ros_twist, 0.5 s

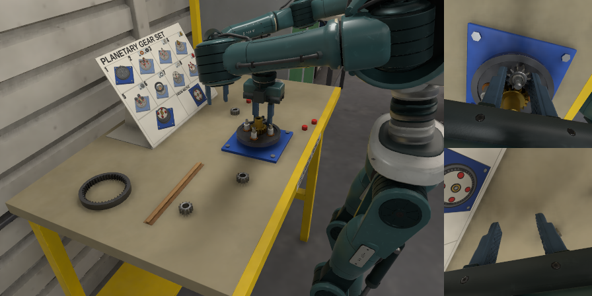R 571 -142 44, 1 0 -100, -71 -70 0, 50. L 361 -33 58, 0 0 -100, -100 -1 0, 32. Base. Camera 58 828 563, 39 -74 -55, -90 -44 -4

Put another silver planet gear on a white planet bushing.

right_twist: {linear: {x: 0.000, y: 0.000, z: 0.000}, angular: {x: 0.00, y: 0.00, z: 0.00}}
right_gripper: {position: 0.050}
left_twist: {linear: {x: 0.000, y: 0.000, z: 0.004}, angular: {x: 0.00, y: 0.00, z: 0.00}}
left_gripper: {position: 0.047}
cmd_vel: {linear: {x: 0.000, y: 0.000}, angular: {z: 0.000}}
